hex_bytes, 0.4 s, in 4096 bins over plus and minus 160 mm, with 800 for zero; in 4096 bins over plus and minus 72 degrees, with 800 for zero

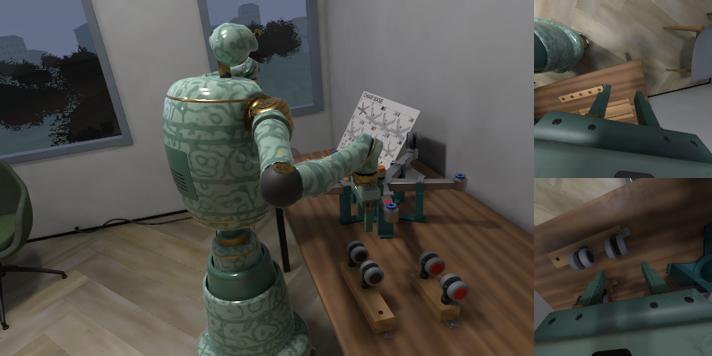R 200 560 872, -2 100 1, -5 -1 100, 63. L -113 435 1757, 1 100 0, 33 -1 94, 42. Base. Camera 737, -5 41 91, 99 13 0

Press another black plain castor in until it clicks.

9467819E37FD7E97656E78008008008008008009EE800800800
